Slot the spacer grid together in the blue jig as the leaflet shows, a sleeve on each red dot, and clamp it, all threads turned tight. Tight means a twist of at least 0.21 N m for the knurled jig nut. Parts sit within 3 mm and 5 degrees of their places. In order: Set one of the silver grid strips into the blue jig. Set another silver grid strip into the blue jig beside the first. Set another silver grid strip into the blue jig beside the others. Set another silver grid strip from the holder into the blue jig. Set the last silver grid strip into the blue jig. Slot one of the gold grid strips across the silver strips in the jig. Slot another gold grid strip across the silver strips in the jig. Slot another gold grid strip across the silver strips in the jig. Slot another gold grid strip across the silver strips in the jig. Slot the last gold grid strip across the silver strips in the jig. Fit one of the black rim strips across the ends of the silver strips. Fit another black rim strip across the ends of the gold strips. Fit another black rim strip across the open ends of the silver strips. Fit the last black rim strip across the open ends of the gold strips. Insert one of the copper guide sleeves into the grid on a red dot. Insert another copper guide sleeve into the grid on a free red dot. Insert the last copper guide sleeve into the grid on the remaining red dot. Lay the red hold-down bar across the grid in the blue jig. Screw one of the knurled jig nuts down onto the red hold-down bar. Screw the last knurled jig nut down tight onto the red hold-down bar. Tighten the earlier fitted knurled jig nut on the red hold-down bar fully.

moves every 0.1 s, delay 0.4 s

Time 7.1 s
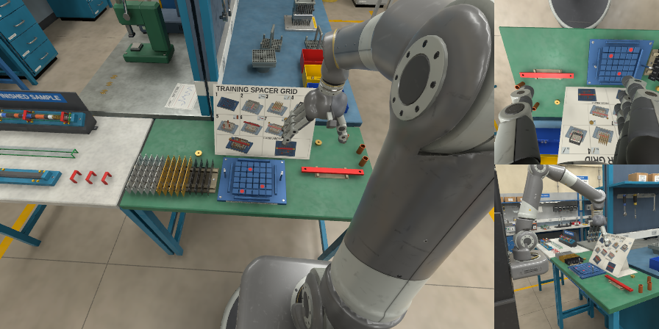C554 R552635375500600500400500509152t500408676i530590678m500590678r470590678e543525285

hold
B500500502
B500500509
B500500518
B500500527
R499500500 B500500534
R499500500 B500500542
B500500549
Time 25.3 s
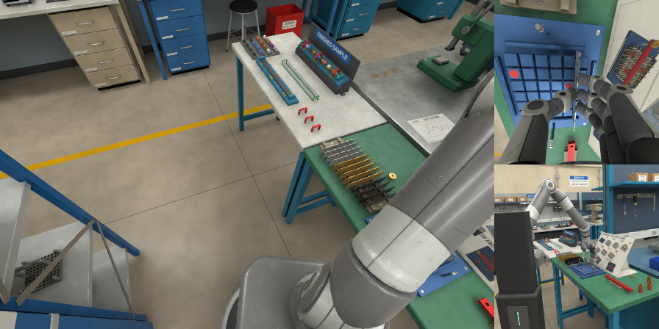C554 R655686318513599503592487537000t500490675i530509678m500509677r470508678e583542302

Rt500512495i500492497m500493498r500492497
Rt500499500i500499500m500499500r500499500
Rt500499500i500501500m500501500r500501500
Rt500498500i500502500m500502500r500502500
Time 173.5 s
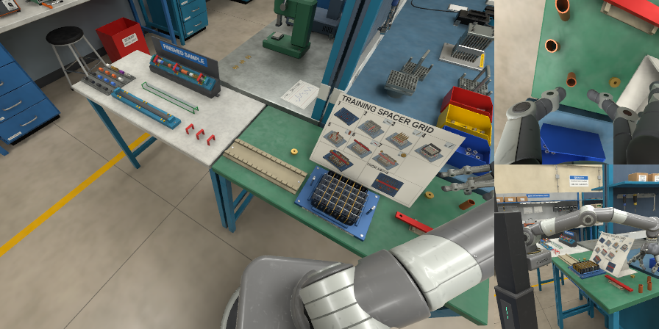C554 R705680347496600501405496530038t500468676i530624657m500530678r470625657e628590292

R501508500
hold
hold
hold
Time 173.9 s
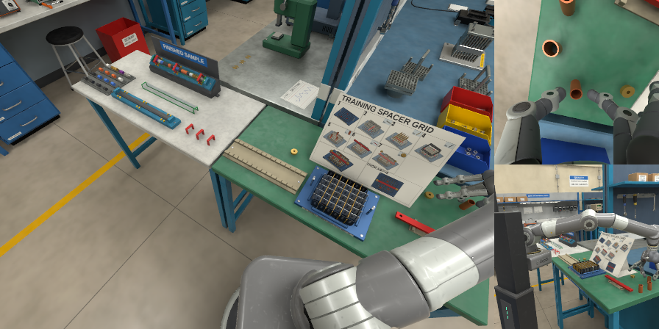C554 R706691346496600502405495530038t500468676i530624657m500530678r470625657e630597291

hold
Rt500508500m500492500
Rt500512500m500488500
Rt500512500m500488500
Rt500503499i500499501m500496498r500499501
Rt500506498i500495505m500490496r500495505
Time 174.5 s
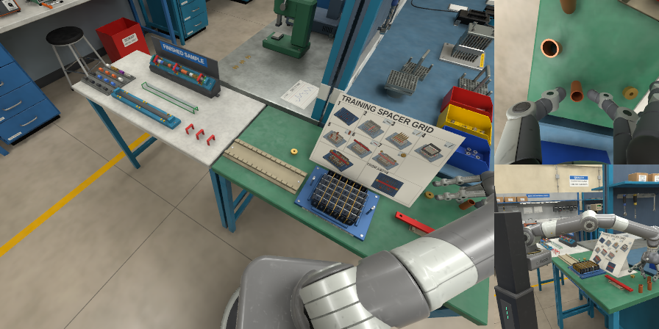C554 R707692346496600502405496530038t500468676i530624657m500530678r470625657e630598292

Rt500510496i500493506m500484493r500493506
Rt500511496i500493506m500484494r500493506
Rt500511496i500492506r500492506
Ri500492506r500492506
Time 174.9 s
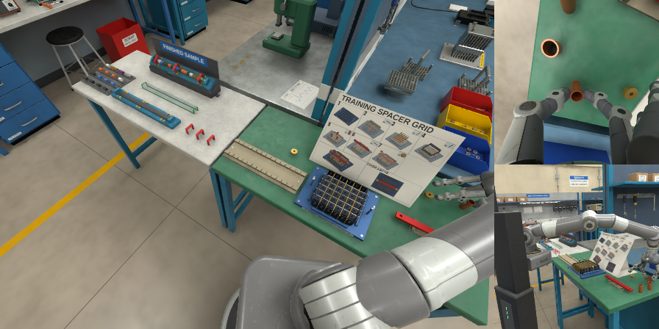C554 R707692346496600502405496530020t500477676i530624657m500521678r470625657e630598292

Ri500492506m500484495r500492506
Ri500492505r500492505
R499493500i500492505r500492505
R499482500r500493504
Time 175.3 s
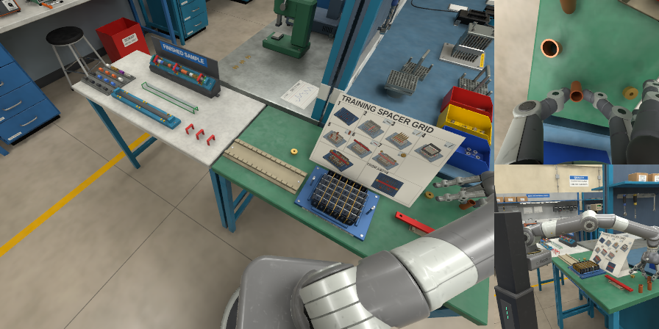C554 R707692346496600502405496530018t500478675i530617664m500519677r470617663e630598292

R500469499i500493504r500493504
R500458499
R499453500r500495502e495482498
R499453500e495484499
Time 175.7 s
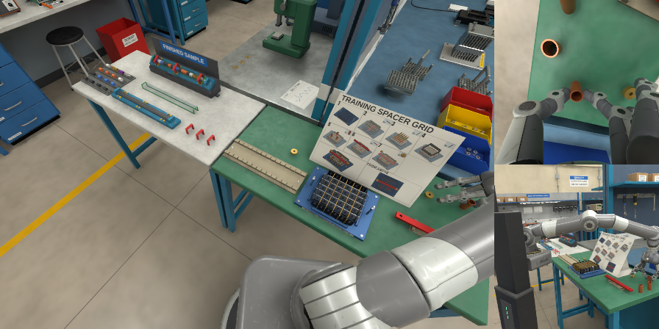C554 R707691346496600502405496530017t500478675i530607671m500519678r470607670e630597292

R500462500499500499500i500498501r500497501e493485500
R499475501498500497500r500496502
R498489500498500497500
R500495500
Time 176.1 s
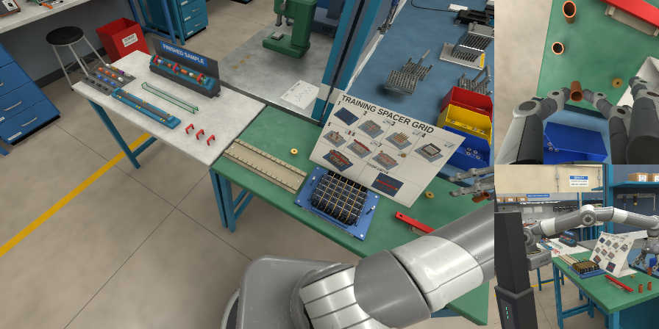C554 R707674346496600502405496530017t500478675i530600674m500519678r470600674e628589291

hold
hold
hold
hold
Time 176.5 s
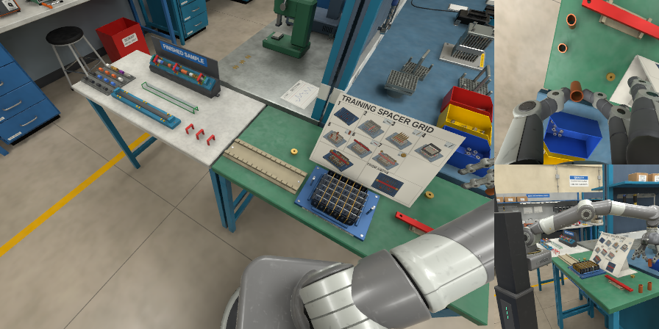C554 R706662346500600500405500530017t500478675i530599675m500519678r470596676e625582290

hold
R499500501 B499500498
B491500490
B478500477
R501499495 B468501468
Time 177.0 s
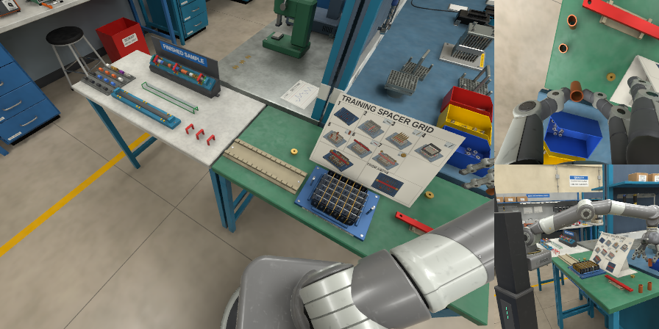C554 R707662346500600500405500530017t500478675i530599675m500519678r470594677e625582291

B470501470
B483500484
R498500506
hold
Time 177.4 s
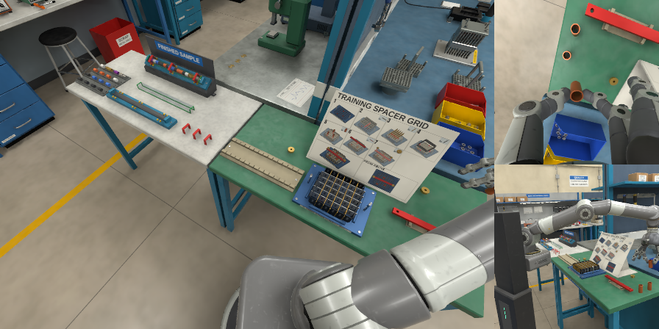C554 R706662346500600499405500530017t500478675i530599675m500519678r470594677e625582290

hold
hold
hold
hold
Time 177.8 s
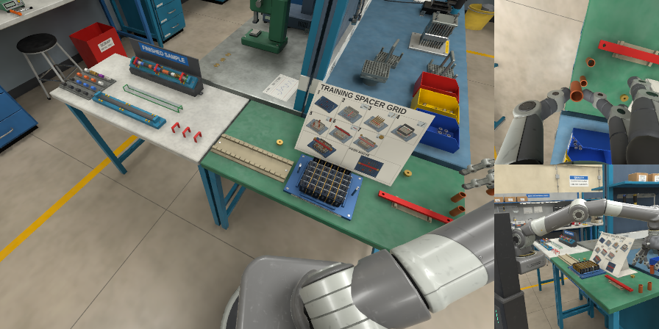C554 R707662346500600500405500530017t500478675i530599675m500519678r470594677e625582291

R485500501
R469500501501501501500
R457499503502502501500
R451501505502502501500
